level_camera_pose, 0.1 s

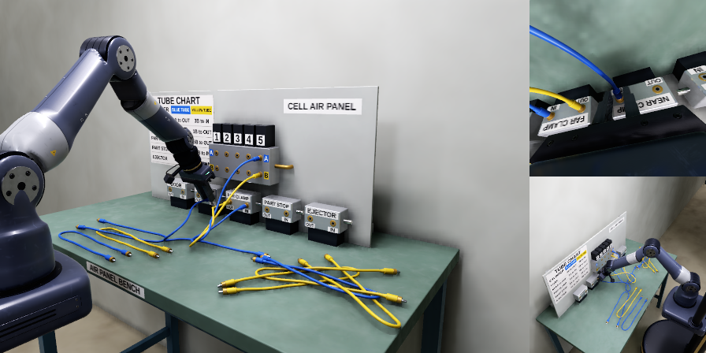R -190 315 1237, 29 88 38, -80 0 60, 21. Base. Camera 390, 0 20 98, 100 1 0
R452579559529588538420500560021 B500500500

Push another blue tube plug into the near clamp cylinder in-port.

R452576558529588538420500560029
